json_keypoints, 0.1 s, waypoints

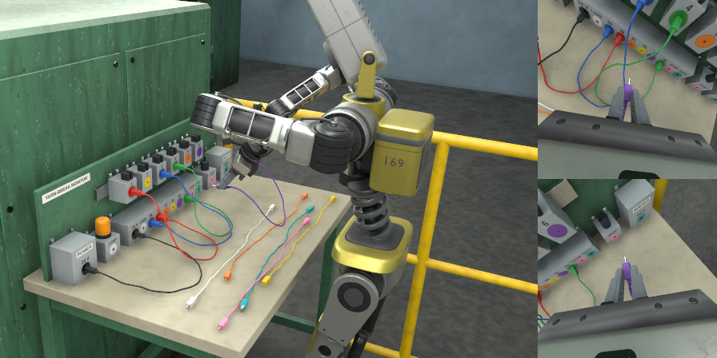R 470 -290 170, 53 -23 -81, -39 -92 0, 13. L 439 -53 155, 59 5 -80, 27 -95 14, 13. Base. Camera -263 1305 809, 35 -85 -38, -91 -40 6
{"right": {"points": [406.2, -262.3, 268.0, 476.6, -274.7, 170.3, 463.9, -304.8, 170.4]}, "left": {"points": [367.4, -58.6, 251.2, 443.1, -68.2, 157.1, 434.2, -37.1, 152.5]}, "base": [0.0, 0.0, 0.000]}

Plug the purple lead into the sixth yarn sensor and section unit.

{"right": {"points": [442.0, -256.4, 287.7, 512.6, -250.5, 190.3, 511.5, -270.5, 190.3]}, "left": {"points": [419.4, -65.4, 196.8, 490.4, -105.0, 108.0, 490.1, -86.1, 101.6]}}
